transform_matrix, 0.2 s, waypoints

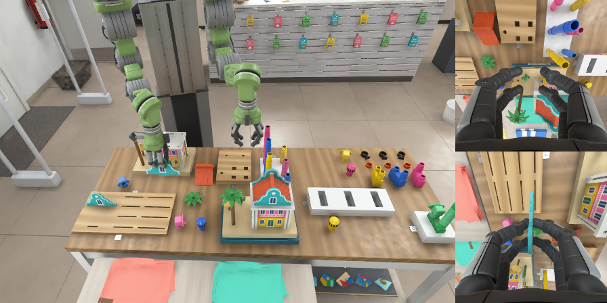R 497 -127 220, 9 -3 -100, -96 26 -9, 0, tips 18 -7 146, 18 8 146, -18 8 146, -18 -7 146. L 530 203 297, 0 0 -100, 26 96 0, 28, tips 18 22 146, 18 -22 146, -18 -22 147, -18 22 146. Base. Camera 1312 1 986, -73 12 -68, 20 98 -4
right matrix: -0.261 -0.961 0.088 0.497 -0.965 0.259 -0.027 -0.127 0.003 -0.092 -0.996 0.220; gripper: 0.000; thumb: 0.018 -0.007 0.146; index: 0.018 0.008 0.146; middle: -0.018 0.008 0.146; ring: -0.018 -0.007 0.146
left matrix: -0.964 0.265 0.005 0.530 0.265 0.964 -0.002 0.203 -0.005 0.000 -1.000 0.297; gripper: 0.028; thumb: 0.018 0.022 0.146; index: 0.018 -0.022 0.146; middle: -0.018 -0.022 0.147; ring: -0.018 0.022 0.146
base: 0.000 0.000 0.000

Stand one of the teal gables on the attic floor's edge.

right matrix: -0.260 -0.961 0.089 0.492 -0.966 0.259 -0.027 -0.128 0.003 -0.093 -0.996 0.222; gripper: 0.001; thumb: 0.019 0.006 0.139; index: 0.018 -0.015 0.134; middle: -0.018 -0.017 0.133; ring: -0.018 0.016 0.133
left matrix: -0.962 0.273 0.002 0.525 0.273 0.962 -0.008 0.202 -0.004 -0.007 -1.000 0.299; middle: -0.018 -0.021 0.146
base: -0.111 -0.034 -0.004
